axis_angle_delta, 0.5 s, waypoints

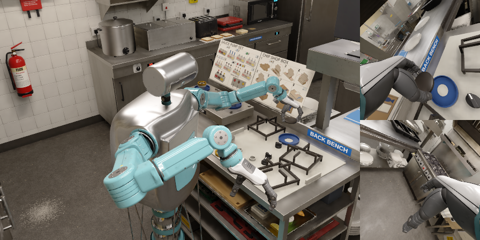R 492 -282 319, 0 0 -100, 100 0 0, 96, tips 15 -12 123, 21 106 124, 4 106 125. L 445 603 133, 1 0 -100, -89 -46 0, 56, tips 15 -11 125, 21 -82 125, 4 -81 125. Base. Camera 689 -1055 1006, -42 77 -47, 89 45 -5

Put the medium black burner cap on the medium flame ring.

right position: 0.0 0.0 0.0
left position: -13.3 6.5 3.5; rotation: -0.03 0.01 1.00 11.6; gripper: 4.1; thumb: 0.1 -2.5 -0.4; index: -0.1 1.7 -0.2; middle: 0.1 1.0 -0.2
base: 0.0 0.0 0.0
